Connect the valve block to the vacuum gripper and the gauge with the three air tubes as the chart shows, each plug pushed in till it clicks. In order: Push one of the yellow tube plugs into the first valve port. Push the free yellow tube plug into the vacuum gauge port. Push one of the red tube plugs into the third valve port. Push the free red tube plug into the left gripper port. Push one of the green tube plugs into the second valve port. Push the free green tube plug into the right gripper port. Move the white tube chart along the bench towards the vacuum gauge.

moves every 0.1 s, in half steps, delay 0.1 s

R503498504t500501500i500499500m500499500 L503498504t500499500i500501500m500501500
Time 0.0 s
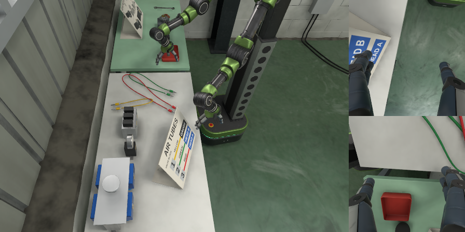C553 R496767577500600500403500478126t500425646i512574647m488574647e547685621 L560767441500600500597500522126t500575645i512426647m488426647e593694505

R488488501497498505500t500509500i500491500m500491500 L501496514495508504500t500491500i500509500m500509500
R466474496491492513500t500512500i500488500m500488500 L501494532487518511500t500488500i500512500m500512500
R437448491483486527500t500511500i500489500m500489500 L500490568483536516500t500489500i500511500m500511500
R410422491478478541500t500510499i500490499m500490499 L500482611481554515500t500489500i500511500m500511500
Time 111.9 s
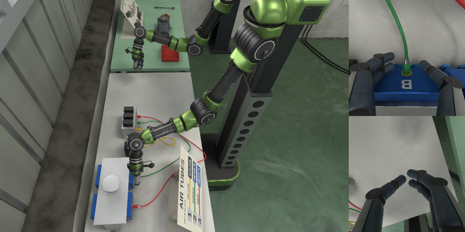C553 R449759547500600500535500594003t500490646i512509647m488510647e540712547 L465784367503600501499501400049t500534645i512468647m488468647e542708416

L522452499498486499500
L527442494496464499500
L530446493494440498500
L530456493491424501500
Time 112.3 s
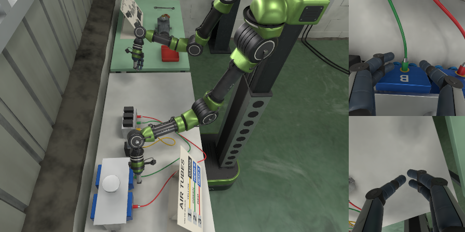C553 R449759547500600500535500594003t500490646i512509647m488510647e540712547 L467778367503600500507500400049t500534645i512468647m488468647e544709417

L529460491489418507500
L531462489488418517500
L534460486486422529500
L538462488485426539500
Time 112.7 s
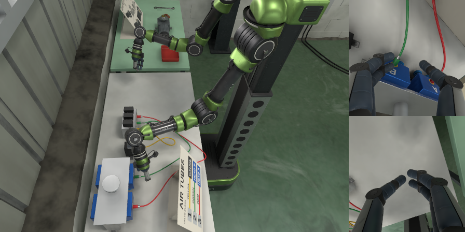C553 R449759547500600500535500594003t500490646i512509647m488510647e540711547 L472770365498600494555496417049t500534645i512468647m488468647e543709416

L541464486486430546500
L538468488490430549500
L535470489493430551500
L531474489498430548500
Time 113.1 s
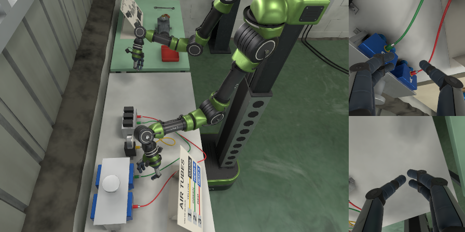C553 R449759547500600500535500594003t500490646i512509647m488510647e540712547 L477765363479596483581507442049t500534645i512468647m488468647e553713419

L529476491504428546500
L527478490506426544500
L525478489509424541500
L525478489512424538500
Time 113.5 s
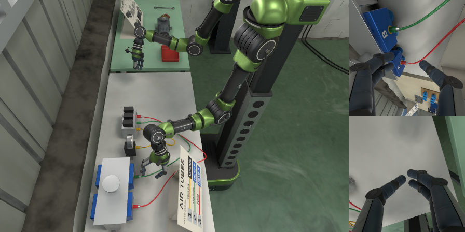C553 R449759547500600500535500594003t500490646i512509647m488510647e540711547 L481760361463588470593532479049t500534645i512468647m488468647e561715422

L522478491515422537500
L522480493516422533500
L520480492518422534500
L520480492521422532500
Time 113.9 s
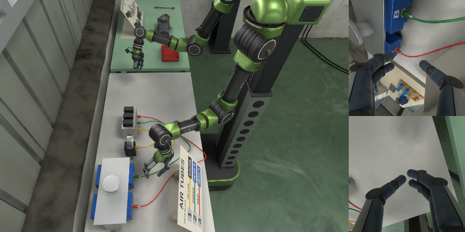C553 R449759547500600500535500594003t500490646i512509647m488510647e540711547 L485756359461582458580553529049t500534645i512468647m488468647e565716422

L522480493521422530500
L522480493524422529500
L522480491524422529500
L520478490524422527500
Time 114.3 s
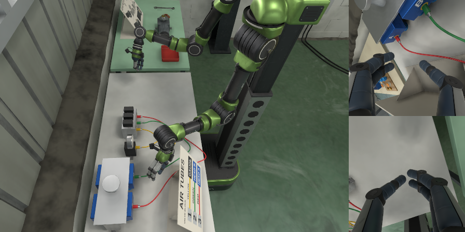C553 R449759547500600500535500594003t500490646i512509647m488510647e540711547 L488754357466581452552559562049t500534645i512468647m488468647e567716422

L520478490524422527500
L520478490527420526500
L521476488528420524500
L523476487528420522500
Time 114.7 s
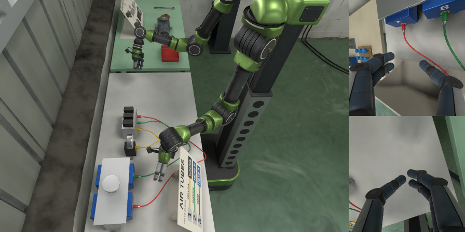C553 R449759547500600500535500594003t500490646i512509647m488510647e540711547 L492750355478584450502551586049t500534645i512468647m488468647e568716422

L523472487527420520500
L528472486528420516500
L529468484528420512500
L531466483523418506500
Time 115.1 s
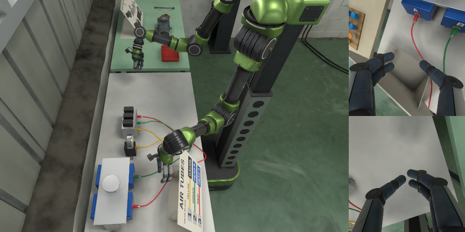C553 R449759547500600500535500594003t500490646i512509647m488510647e540711547 L495746353488589456462537585049t500534645i512468647m488468647e568716420

L532464481521416501500
L532464481515416493500
L534464482513416487500
L531462483506416483500
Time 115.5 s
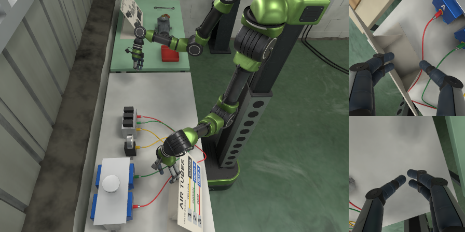C553 R449759547500600500535500594003t500490646i512509647m488510647e540711547 L501740350509594468422527557049t500534645i512468647m488468647e565715417

L531464483501418484500
L528468486494428487500
L525474489491442495500
L517482493490464499500
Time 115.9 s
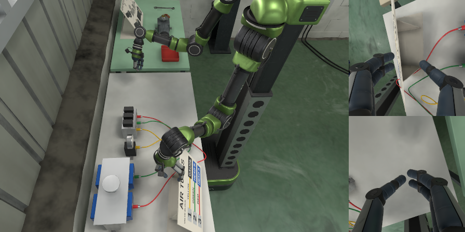C553 R449759547500600500535500594003t500490646i512509647m488510647e540711547 L507734347530593478408534517049t500534645i512468647m488468647e561714413

L510490497494482500500
hold
hold
hold
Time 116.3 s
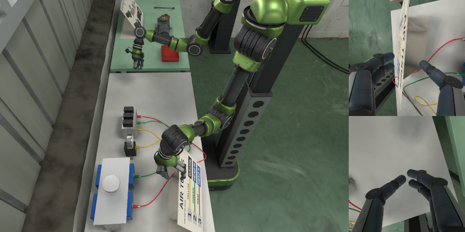C553 R449759547500600500535500594003t500490646i512509647m488510647e540711547 L508733346533592478406535505049t500534645i512468647m488468647e561714413

L513520500t500496500i500504500m500504500
L523540500t500495500i500505500m500505500
L534558499t500495500i500505500m500505500
L537564498500502500500t500495500i500505500m500505500
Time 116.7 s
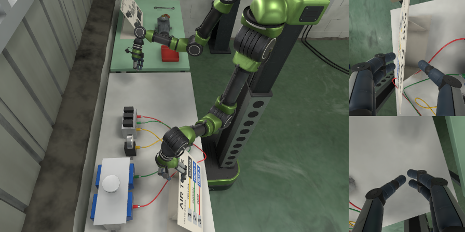C553 R449759547500600500535500594003t500490646i512509647m488510647e540711547 L510737346533592478406535505042t500530645i512471647m488471647e562714414

L539564498t500495500i500505500m500505500
L536560500t500497500i500502500m500502500
L525542500500500500500t500490497i500508498m500508498
Lt500497499i500503499m500502499
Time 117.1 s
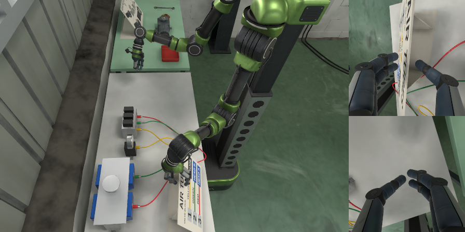C553 R449759547500600500535500594003t500490646i512509647m488510647e540711547 L515747346533592478406535506033t500525645i512475647m488475647e568716418

Lt500492498i500507499m500507499
Lt500504502i500498501m500498501
hold
hold
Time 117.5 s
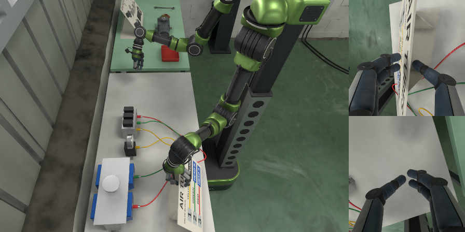C553 R449759547500600500535500594003t500490646i512509647m488510647e540711547 L517749346533592478406535506024t500521645i512480646m488479646e569716420

Lt500496500i500504500m500504500
Li500504500m500504500
Li500504500m500504500
Lt500495500i500504500m500504500
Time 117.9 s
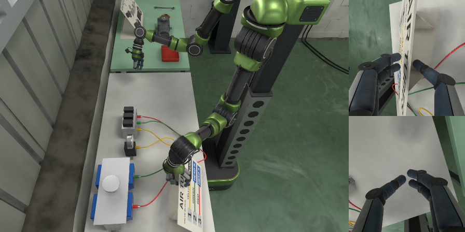C553 R449759547500600500535500594003t500490646i512509647m488510647e540711547 L517749346533592478406535506023t500520645i512480646m488480646e569716420

Lt500496500i500504500m500504500
Lt500496500i500504500m500504500
Lt500495500i500504500m500504500
Li500504500m500504500
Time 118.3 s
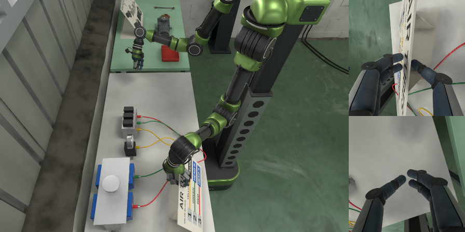C553 R449759547500600500535500594003t500490646i512509647m488510647e540711547 L517749346533592478406535506014t500515645i512485646m488484646e569716420

Lt500496500i500504500m500504500
Lt500495500i500504500m500504500
Li500504500m500504500
Lt500495500i500504500m500504500
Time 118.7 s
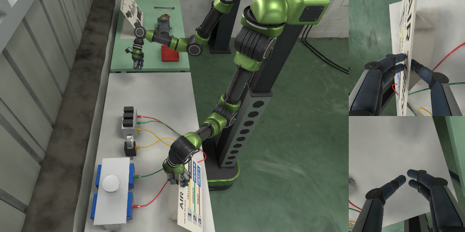C553 R449759547500600500535500594003t500490646i512509647m488510647e540711547 L517749346533592478406535506003t500509645i512489646m488489646e569716420

Lt500498499i500501499m500501499
Lt500489494i500508496m500509496
Lt500480488i500516492m500516492
Lt500476485i500520490m500520490
Lt500478486
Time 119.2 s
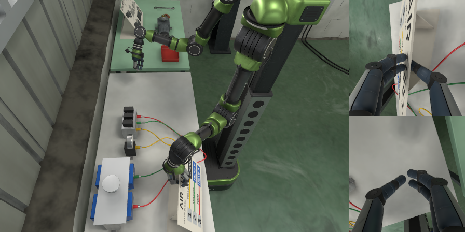C553 R449759547500600500535500594003t500490646i512509647m488510647e540711547 L517750346533592478407535506000t500506644i512491646m488491646e569716420

Lt500478486
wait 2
L516498495500506500500
L531498489502514501500
L550498483501522503500
